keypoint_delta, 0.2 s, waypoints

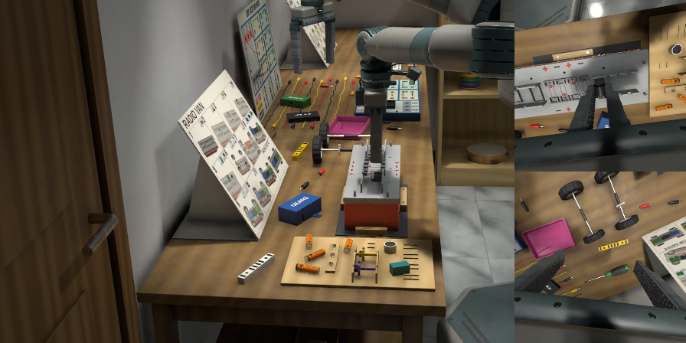R 132 502 2117, 0 100 0, -70 0 -71, 128. L 238 611 1645, 0 100 0, -18 0 -98, 19. Base. Camera 760, -2 36 93, 100 6 0

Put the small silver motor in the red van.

R500500500 L500504502505499516498500480 B500500500
